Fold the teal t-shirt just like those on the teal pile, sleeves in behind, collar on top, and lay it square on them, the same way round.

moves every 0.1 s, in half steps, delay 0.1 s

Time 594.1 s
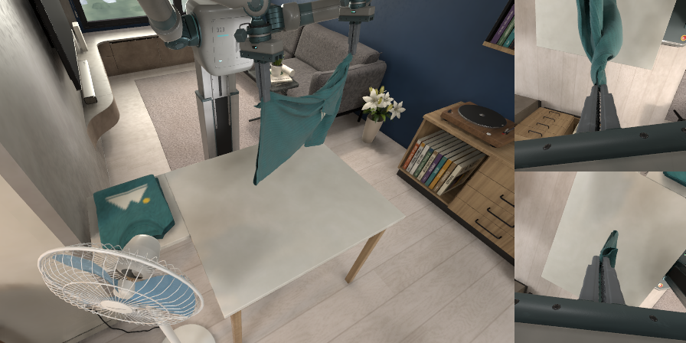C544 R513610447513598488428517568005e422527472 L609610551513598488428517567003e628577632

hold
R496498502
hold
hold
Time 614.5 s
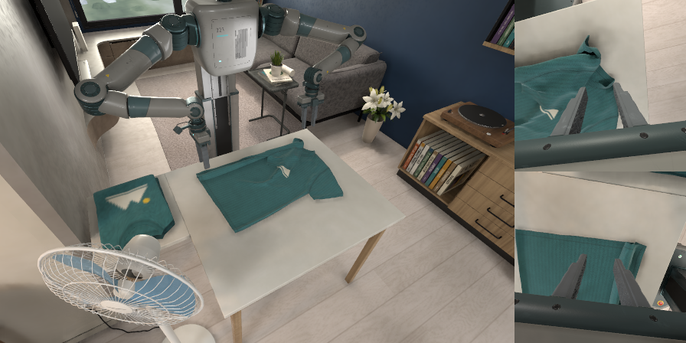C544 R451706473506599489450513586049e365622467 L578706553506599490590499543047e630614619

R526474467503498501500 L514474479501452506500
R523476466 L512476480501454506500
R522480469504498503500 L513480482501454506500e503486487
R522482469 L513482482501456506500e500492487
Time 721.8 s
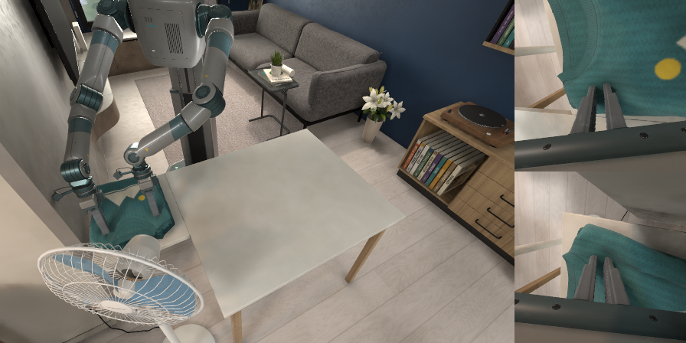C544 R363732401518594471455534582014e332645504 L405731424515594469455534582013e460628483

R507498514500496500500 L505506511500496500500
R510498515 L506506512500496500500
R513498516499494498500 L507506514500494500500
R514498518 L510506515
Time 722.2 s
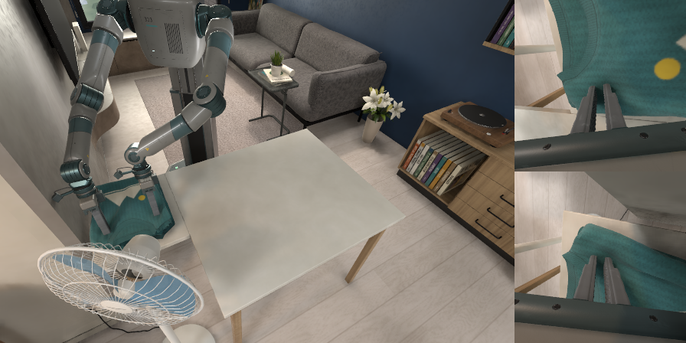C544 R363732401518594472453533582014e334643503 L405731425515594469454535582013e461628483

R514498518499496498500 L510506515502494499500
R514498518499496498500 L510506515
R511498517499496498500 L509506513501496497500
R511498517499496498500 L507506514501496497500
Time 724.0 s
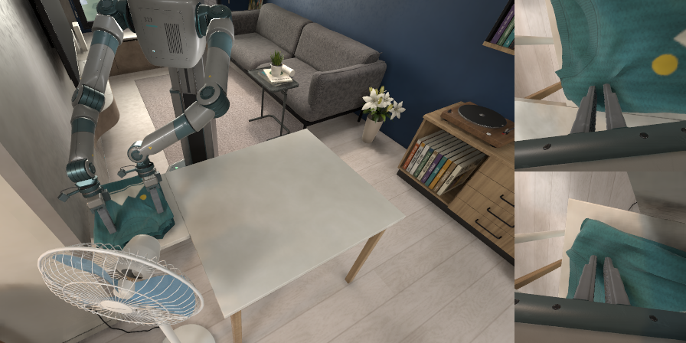C544 R369732403520594472449534579014e334645504 L408731428516594469450535579013e464628483

R511500517 L506504508
R511500517
L504504507
hold
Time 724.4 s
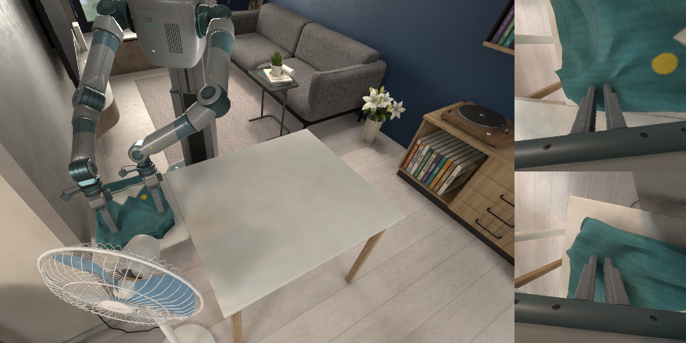C544 R370732403520594472449534579014e334646505 L409731428516594469450535579013e465628483

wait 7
R502492513 L503496505
R502484513 L503488505
R501476511e538482487 L503480505
R500470509e536482486 L500472504
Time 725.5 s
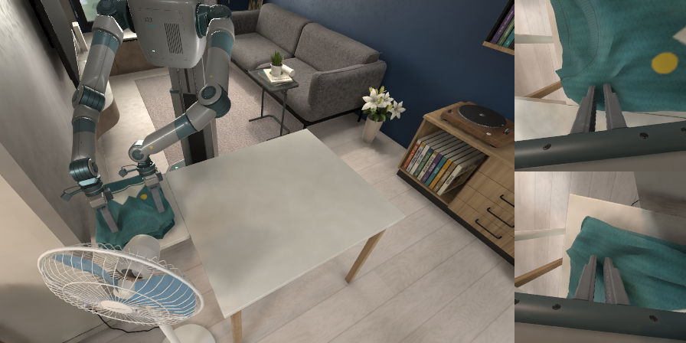C544 R371731403520594472449534579014e333646505 L409731428517594470450535580014e466628483

R497464508 L498468505
R497462508500500500511 L498464505500500500511
R496458506 L500460504
R499456507500500500514 L500458504500500500517
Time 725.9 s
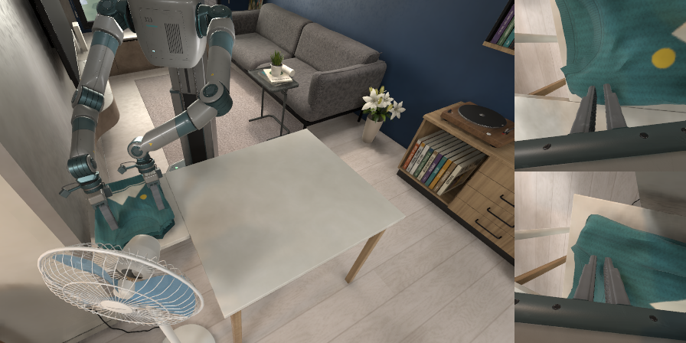C544 R371727404520594472450534579021e331647506 L410726429517594470450535579018e467625482

R503452510 L501456506501500502500e512480494
R504450512503502501511 L503454510503500501511e517474494
R503448514 L505448511504500503500
R505446515504502503510 L509446513504500503511
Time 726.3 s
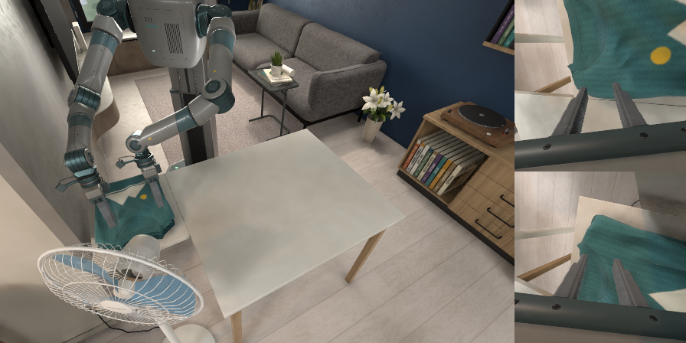C544 R371720404519594472450534579046e328646506 L410719429516594470450534580046e470621481

R507444519505500502500 L511444517505500502500
R510440520505500502511 L514440518506502504510
R511436521508500503500 L514438520506502504500
R511434521508502503511 L515434521507502505511
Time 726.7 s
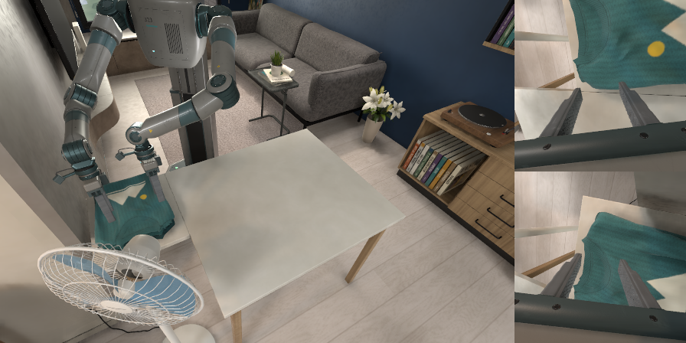C544 R372711406518595475450531581067e325644505 L412711431515595472450531580067e475615479

R512430523509502504500 L519432524507502505500
R514428527509502504510 L520428526509502504511e546464501
R515424529509502504500 L523424527509502504500e548458502
R515422530511502504511 L523422528510502506510e549460504
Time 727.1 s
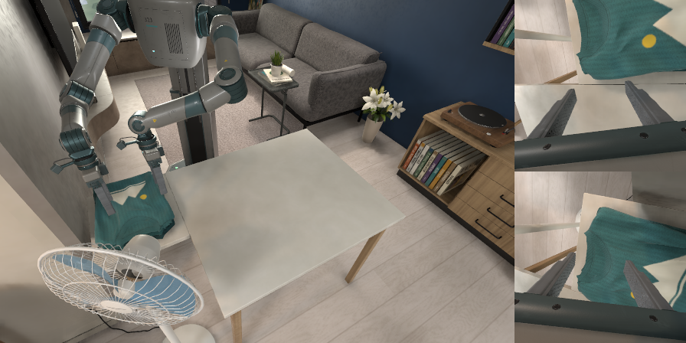C544 R374700409516596479450526582088e324640503 L415700434511596475450527582089e483609479

R516420532512502505500 L523418528510502506500e553460507
R519414533512502505511 L525416532513502507511e554458509
R520412535512502505500 L528412533513502507500e555458510
R518414536512502505500 L527414531513502507500
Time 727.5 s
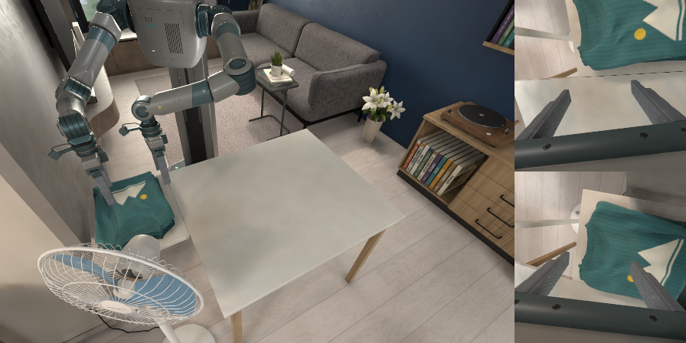C544 R377687413513598484450520584110e325635500 L419687438507598480450521584110e491601480

R514436527 L519438524
R506464517505500502500 L508464516505502502500
R501488511
R498498505
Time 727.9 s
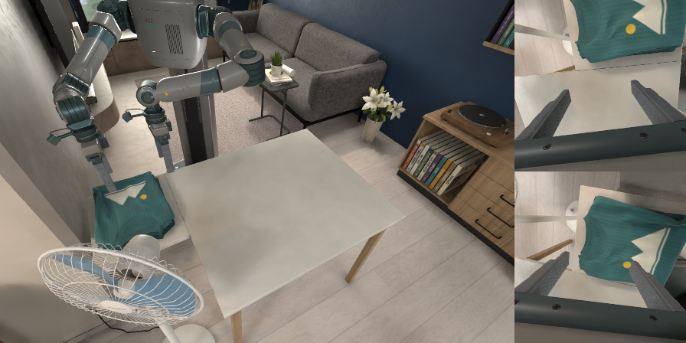C544 R380676417510599488451515586110e326630498 L423676442504599485450515586110e497595481

hold
hold
hold
hold
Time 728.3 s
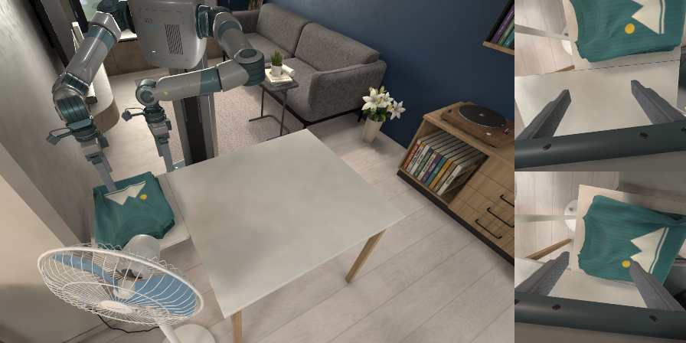C544 R380676417510599489450514586110e326630497 L422676442504599486451514586110e497594481

R500500504
R500500504
hold
hold
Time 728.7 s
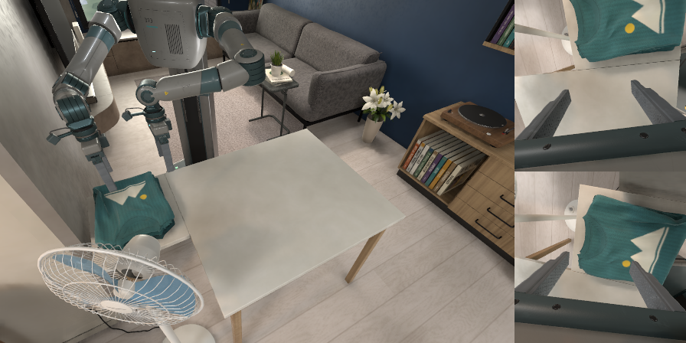C544 R380676417510599489450514586110e326629497 L423676442504599486451514586110e497594481

L498500505
hold
hold
hold
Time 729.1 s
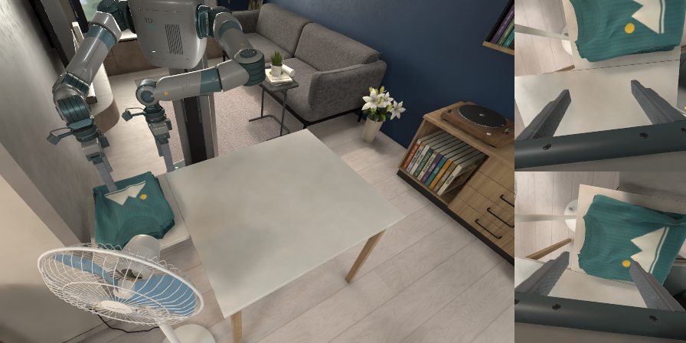C544 R380676417510599489450514586110e326629497 L423676442504599486451514586110e497594481

done
